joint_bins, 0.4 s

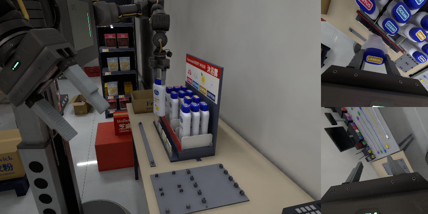R joints 94 117 -73 143 -73 -10 38, 312 -562 475, 63 -14 -77, -75 16 -64, 70. L joints 99 33 -112 125 -71 -1 38, 417 219 318, -4 -2 -100, 62 -78 -1, 57. Torso joints 917. Base. Camera 430 -843 607, -1 93 -38, 100 0 -1

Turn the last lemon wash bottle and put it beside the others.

128 127 129 129 127 128 130 163 126 86 130 77 131 143 46 110 128 128 128 128
